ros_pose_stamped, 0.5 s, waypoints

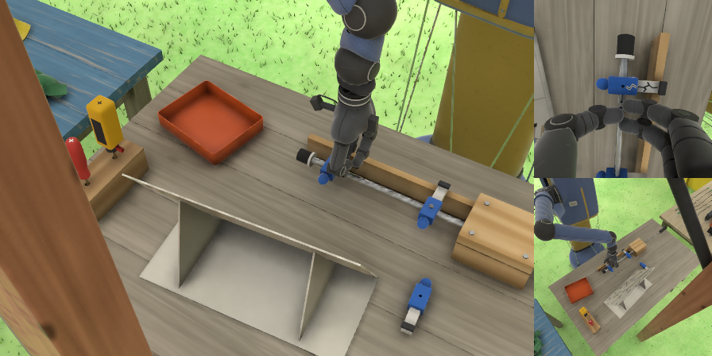R 706 9 84, -1 0 -100, -99 -15 1, 0, tips 0 -11 158, 15 8 160, -15 5 159. Camera 1431 461 1043, -47 -44 -76, -65 76 -4
pose: {position: {x: 0.7061, y: 0.0092, z: 0.0842}, orientation: {x: 0.758, y: -0.652, z: -0.003, w: 0.000}}
gripper: {position: 0.0000}
thumb: {thumb_x: 0.0000, thumb_y: -0.0107, thumb_z: 0.1584}
index: {index_x: 0.0152, index_y: 0.0081, index_z: 0.1601}
middle: {middle_x: -0.0152, middle_y: 0.0049, middle_z: 0.1587}

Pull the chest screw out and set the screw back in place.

pose: {position: {x: 0.7066, y: 0.0084, z: 0.0797}, orientation: {x: 0.758, y: -0.652, z: -0.004, w: 0.000}}
thumb: {thumb_x: 0.0000, thumb_y: -0.0085, thumb_z: 0.1570}
index: {index_x: 0.0152, index_y: 0.0031, index_z: 0.1571}
middle: {middle_x: -0.0152, middle_y: 0.0048, middle_z: 0.1585}
